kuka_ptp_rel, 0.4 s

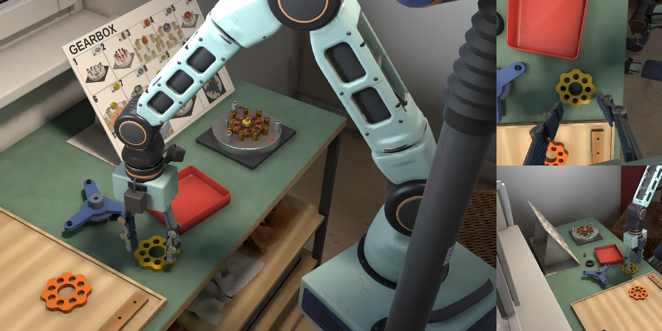R joints -40 28 -1 114 2 38 95, 374 278 50, 0 1 -100, -84 -54 0, 68. Torso joints 272. Base. Camera -346 660 903, 59 -50 -63, -62 -78 4

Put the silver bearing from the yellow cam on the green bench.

PTP_REL {A1 5.70, A2 -7.07, A3 -0.84, A4 -0.35, A5 0.08, A6 7.19, A7 -7.91}
GRIP(37.4)
